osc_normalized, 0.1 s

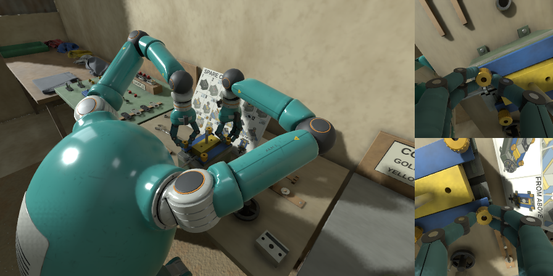R 430 -55 962, 1 0 -100, 97 -25 1, 15, tips 0 -18 145, 12 14 146, -12 14 146. L 299 46 961, 0 0 -100, 89 -46 0, 15, tips 0 18 145, 12 -15 146, -12 -13 146. Base. Camera -96 -437 1453, 58 54 -61, 69 -72 2

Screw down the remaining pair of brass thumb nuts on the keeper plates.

[0.000, -0.003, -0.003, 0.000, -0.001, -0.325, 0.99, 0.000, 0.000, 0.000, 0.000, 0.000, 0.000, 0.000, 0.000, 0.000, -0.001, 0.002, -0.001, 0.001, 0.000, -0.315, 1.00, 0.000, -0.006, -0.003, 0.000, 0.007, -0.003, 0.000, 0.006, -0.006, 0.000, 0.000, 0.000]
